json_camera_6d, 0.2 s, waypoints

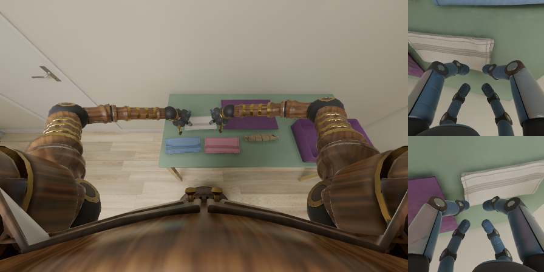R 92 -138 1067, -21 2 98, -62 -78 -12, 44, tips 0 -32 179, 32 0 179, 0 32 179, -32 0 179. L -141 -124 1061, 20 2 98, -61 78 11, 43, tips 0 32 179, 31 0 179, 0 -31 179, -31 0 179. Base. Head 0 62. Camera 1787, 0 -46 -89
{"right": {"position": [0.092, -0.138, 1.067], "rotation": [-0.756, 0.631, -0.174, -0.621, -0.775, -0.118], "gripper": 0.044, "thumb": [0.000, -0.032, 0.179], "index": [0.032, 0.000, 0.179], "middle": [0.000, 0.032, 0.179], "ring": [-0.032, 0.000, 0.179]}, "left": {"position": [-0.141, -0.124, 1.061], "rotation": [0.766, 0.620, -0.170, -0.610, 0.784, 0.112], "gripper": 0.043, "thumb": [0.000, 0.032, 0.179], "index": [0.031, 0.000, 0.179], "middle": [0.000, -0.031, 0.179], "ring": [-0.031, 0.000, 0.179]}, "base": [0.000, 0.000, 0.000], "head": [0.000, 1.083]}

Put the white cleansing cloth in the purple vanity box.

{"right": {"position": [0.090, -0.155, 1.064], "rotation": [-0.743, 0.632, -0.219, -0.636, -0.769, -0.063], "gripper": 0.047, "thumb": [0.000, -0.033, 0.179], "index": [0.033, 0.000, 0.179], "middle": [0.000, 0.033, 0.179], "ring": [-0.033, 0.000, 0.179]}, "left": {"position": [-0.138, -0.142, 1.058], "rotation": [0.754, 0.621, -0.214, -0.625, 0.778, 0.056], "gripper": 0.046, "thumb": [0.000, 0.033, 0.179], "index": [0.033, 0.000, 0.179], "middle": [0.000, -0.033, 0.179], "ring": [-0.033, 0.000, 0.179]}, "base": [0.000, 0.000, 0.000], "head": [0.002, 1.083]}
